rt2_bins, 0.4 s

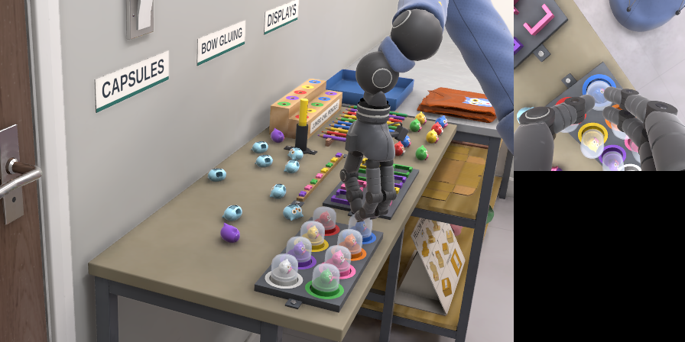R 410 -479 855, 1 0 -100, 33 94 1, 11, tips 0 -18 177, 15 15 177, -15 16 177. Base. Camera 1520 265 1452, -68 -63 -37, -69 72 5

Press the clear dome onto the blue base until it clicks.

0 128 128 121 128 128 128 232 128 128 128 128 129 129 128 128 129 128 128 128
